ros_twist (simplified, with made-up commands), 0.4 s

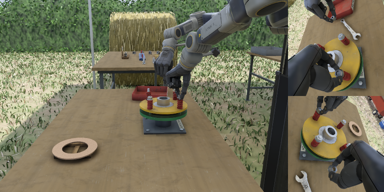R 416 -150 166, 0 0 -100, 47 89 0, 4, tips 16 33 124, 16 60 126, 7 45 63, -10 43 56, -22 42 51. L 385 61 156, 0 0 -100, -43 90 0, 4, tips 13 -33 124, 16 -60 125, 6 -44 65, -10 -42 58, -22 -41 53. Base. Camera 551 992 424, -2 -96 -28, -100 3 -1

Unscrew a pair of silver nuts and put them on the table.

right_twist: {linear: {x: -0.089, y: -0.006, z: -0.085}, angular: {x: -0.01, y: 0.00, z: -0.56}}
right_gripper: {position: 0.000}
right_thumb: {thumb_x: 0.000, thumb_y: 0.000, thumb_z: 0.000}
right_index: {index_x: 0.000, index_y: 0.000, index_z: 0.000}
right_middle: {middle_x: 0.000, middle_y: 0.000, middle_z: 0.000}
right_ring: {ring_x: 0.000, ring_y: 0.000, ring_z: 0.000}
right_little: {little_x: 0.000, little_y: 0.000, little_z: 0.000}
left_twist: {linear: {x: -0.001, y: 0.002, z: 0.001}, angular: {x: 0.01, y: -0.01, z: 1.01}}
left_gripper: {position: 0.000}
left_thumb: {thumb_x: 0.002, thumb_y: 0.000, thumb_z: 0.000}
left_index: {index_x: 0.000, index_y: 0.001, index_z: -0.003}
left_middle: {middle_x: 0.000, middle_y: 0.000, middle_z: -0.005}
left_ring: {ring_x: 0.000, ring_y: -0.002, ring_z: -0.004}
left_little: {little_x: -0.001, little_y: 0.000, little_z: -0.004}
cmd_vel: {linear: {x: 0.000, y: 0.000}, angular: {z: 0.000}}
